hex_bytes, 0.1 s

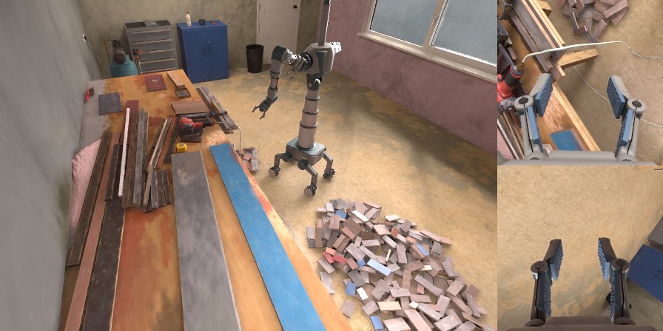R 410 1060 2865, -52 82 23, -76 -57 32, 44. L 69 1056 2029, -45 80 38, 75 58 -32, 68. Base. Camera 1950, 0 61 79, 100 0 0

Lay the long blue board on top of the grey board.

7EE7F88028008008008AA8198007F88037F58084AD802882805
